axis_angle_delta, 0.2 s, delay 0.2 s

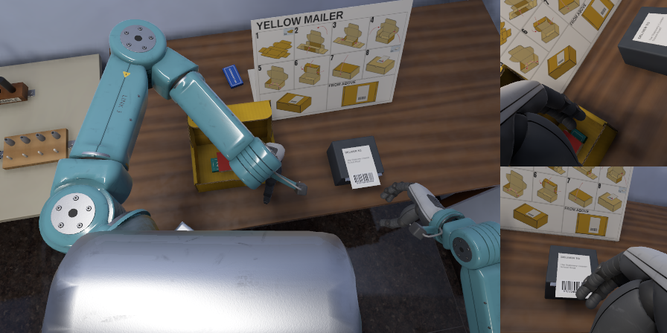R 432 -147 974, -27 35 -90, 93 33 -15, 48, tips 15 15 125, 21 79 125, 4 78 125. L 344 101 964, -21 -18 -96, -90 -35 26, 91, tips 15 7 125, 21 -100 125, 4 -99 125. Base. Camera 110 5 1736, 28 19 -94, 58 -81 1

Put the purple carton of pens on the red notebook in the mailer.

right position: 0.0 0.0 0.0; gripper: 4.9; thumb: 0.0 0.0 0.0; index: 0.0 0.0 0.0; middle: 0.0 0.0 0.0
left position: 0.6 4.9 8.6; rotation: 0.60 0.66 -0.44 1.8; gripper: 9.2; thumb: 0.0 0.0 0.0; index: 0.0 -0.1 0.0; middle: 0.0 -0.1 0.0
base: 0.0 0.0 0.0
